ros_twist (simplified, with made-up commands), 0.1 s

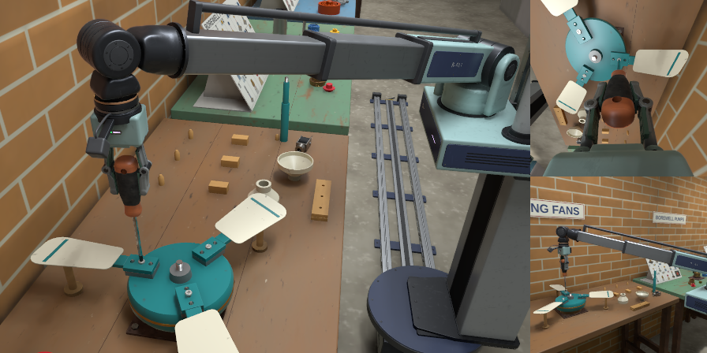R 754 689 1152, 0 0 -100, 99 11 0, 34. Base. Camera 448 1321 1601, 11 -83 -54, -99 -14 2

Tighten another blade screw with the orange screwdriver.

twist: {linear: {x: 0.004, y: -0.001, z: 0.000}, angular: {x: 0.00, y: -0.04, z: -1.45}}
gripper: {position: 0.025}
cmd_vel: {linear: {x: 0.000, y: 0.000}, angular: {z: 0.00}}
